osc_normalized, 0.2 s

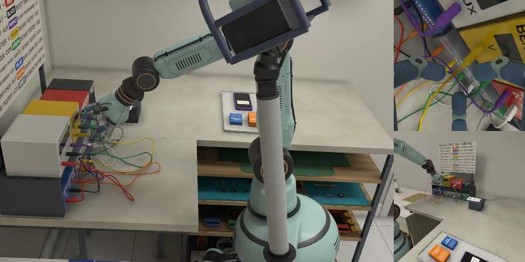R 473 154 1014, 59 17 -79, 61 -73 30, 34, tips 0 -25 132, 21 12 132, -22 12 132. Base. Camera -117 1117 1683, 24 -83 -51, -95 -31 6

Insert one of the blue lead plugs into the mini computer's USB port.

[-0.132, -0.186, 0.128, 0.006, 0.039, -0.056, 0.54, 0.000, 0.000, 0.000, 0.000, 0.000, 0.000, 0.000, 0.000, 0.000, 0.000, 0.000, 0.000]
